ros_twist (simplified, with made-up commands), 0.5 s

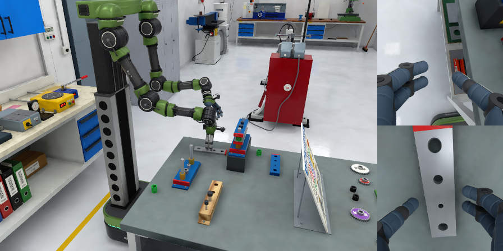R 584 -105 906, 0 0 -100, 6 -100 0, 59, tips 0 -38 145, 12 38 147, -12 37 147. L 572 134 990, 56 -10 -82, -18 -98 0, 32, tips 0 25 145, 12 -24 147, -12 -23 146. Base. Camera 943 -1575 1760, -29 85 -43, 95 31 -1

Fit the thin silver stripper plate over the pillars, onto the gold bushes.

right_twist: {linear: {x: -0.001, y: -0.001, z: -0.042}, angular: {x: 0.00, y: 0.01, z: 0.00}}
right_gripper: {position: 0.056}
right_thumb: {thumb_x: 0.000, thumb_y: -0.001, thumb_z: 0.000}
right_index: {index_x: 0.000, index_y: -0.001, index_z: 0.000}
right_middle: {middle_x: 0.000, middle_y: -0.001, middle_z: 0.000}
left_twist: {linear: {x: 0.000, y: 0.000, z: 0.000}, angular: {x: 0.00, y: 0.00, z: 0.00}}
left_gripper: {position: 0.031}
left_thumb: {thumb_x: 0.000, thumb_y: 0.000, thumb_z: 0.000}
left_index: {index_x: 0.000, index_y: 0.000, index_z: 0.000}
left_middle: {middle_x: 0.000, middle_y: 0.000, middle_z: 0.000}
cmd_vel: {linear: {x: 0.000, y: 0.000}, angular: {z: 0.000}}
